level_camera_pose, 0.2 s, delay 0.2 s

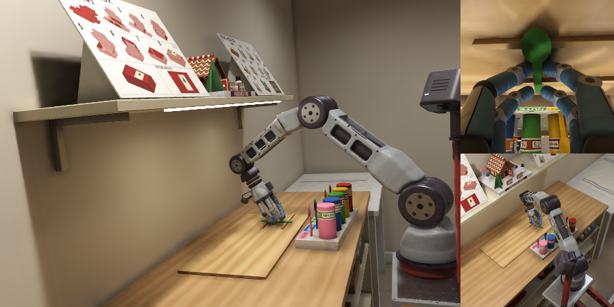R 141 432 1542, 46 87 -18, 37 0 93, 10, tips 18 -12 147, 18 13 147, -18 12 147, -18 -12 147. Base. Camera 467, -1 11 99, 100 9 0
R535608635546587482537500593010t500500500i500500500m500500500r500500500 B500500500

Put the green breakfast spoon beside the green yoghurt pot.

R535608635546587482537500593009i500499500m500492500r500508500
